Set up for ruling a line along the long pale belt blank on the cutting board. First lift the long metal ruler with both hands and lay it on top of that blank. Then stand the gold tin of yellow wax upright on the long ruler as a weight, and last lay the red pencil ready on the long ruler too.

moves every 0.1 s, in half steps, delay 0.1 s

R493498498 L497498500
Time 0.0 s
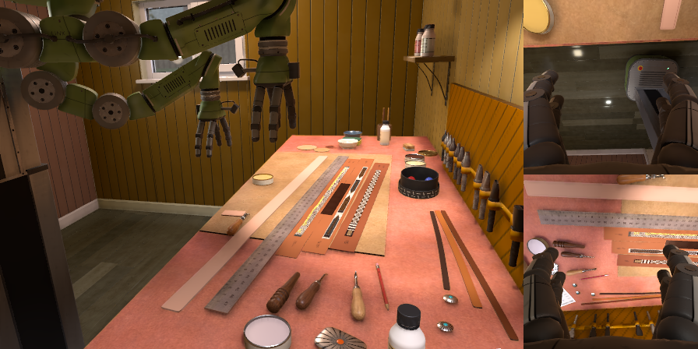C517 R509539452500600500533500594126t518426647i518574647m482574647r482426647e434491440 L463569546500600500467500405126t518574647i518426647m482426647r482574647e394534525

hold
hold
R496498498
hold
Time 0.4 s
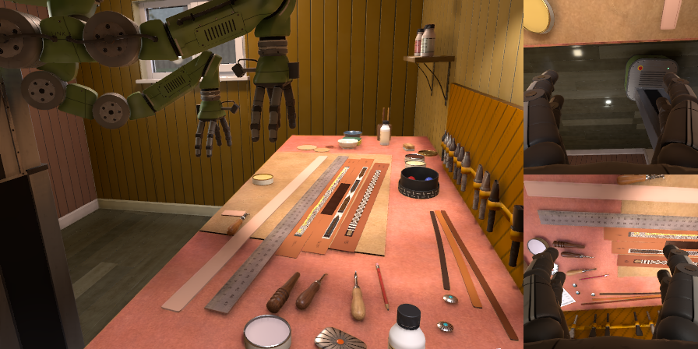C517 R509539452500600500533500594126t518426647i518574647m482574647r482426647e434492441 L463569546500600500467500405126t518574647i518426647m482426647r482574647e394534525

hold
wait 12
Lt500499500i500501500m500501500r500499500
R492500497500496500500t500506500i500494500m500494500r500506500 L503496497500504500500t500494500i500506500m500506500r500494500
R490500495500492500500t500512500i500489500m500489500r500511500 L511494498500510500500t500488500i500512500m500512500r500488500
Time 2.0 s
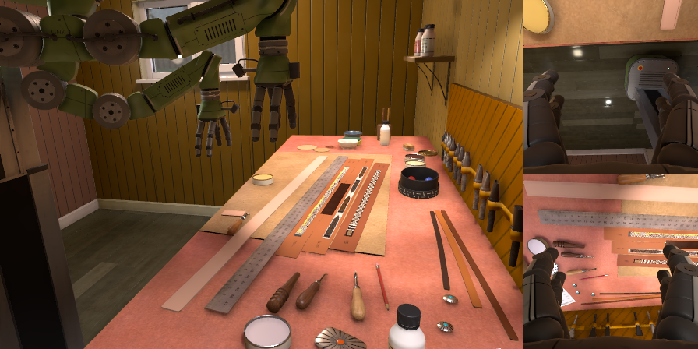C517 R509539452500600500532500595126t518428647i518572647m482572647r482428647e434491440 L463569546500600500466500406126t518572647i518428647m482428647r482572647e394534525

R489502491500486500500t500511500i500489500m500489500r500511500 L526490496500518500500t500489500i500511500m500511500r500489500
R488504489500478500500t500509499i500490499m500490499r500510499 L539488495500524500500t500491500i500511500m500511500r500489500
R487504485500472500500t500506500i500489500m500489500r500511500 L550484496500530497500t500494500i500511500m500511500r500489500
R484506485500468500500t500505500i500489500m500489500r500511500 L554482495500534497500t500495500i500511500m500511500r500489500
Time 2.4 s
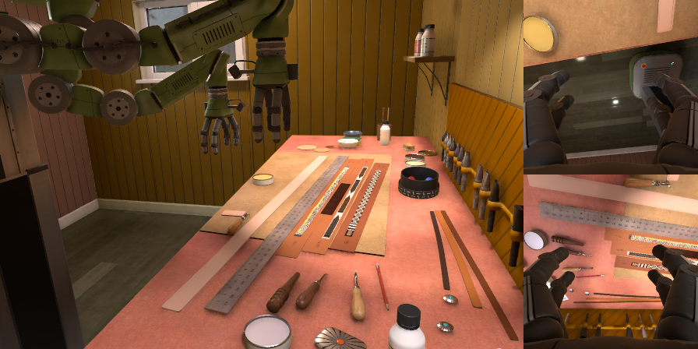C517 R507540450500600500517500599099t518442647i518557647m482557647r482443647e433497439 L472567545500600500451500413098t518558647i518444647m482444647r482556647e402531527

R483506483500466500500t500505500i500488500m500488500r500512500 L554482495501536499500t500495500i500511500m500511500r500489500
R481506485500466500500t500507500i500489497m500489497r500511497 L554482495500536500500t500493500i500511497m500511497r500489497
R482506486500468500500t500508500i500489492m500489492r500511492 L555482496499536499500t500492500i500511492m500511492r500489492
R484506485500468500500t500508500i500490490m500490490r500510490 L555482496500536497500t500492500i500512487m500512487r500488487
